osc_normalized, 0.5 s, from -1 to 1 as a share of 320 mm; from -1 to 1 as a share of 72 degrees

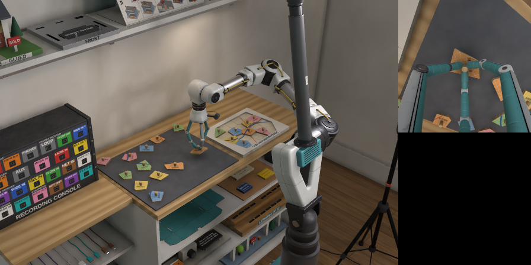R 548 72 61, 0 0 -100, -1 100 0, 9, tips 0 -10 199, 9 5 199, -10 6 199. Base. Camera -782 1449 1332, 59 -61 -53, -72 -69 0

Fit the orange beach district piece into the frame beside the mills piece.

[-0.099, -0.420, 0.027, -0.007, 0.020, 0.229, 1.00, 0.000, 0.004, 0.000, -0.007, -0.001, 0.000, 0.003, -0.004, -0.001, 0.000, 0.000, 0.000]
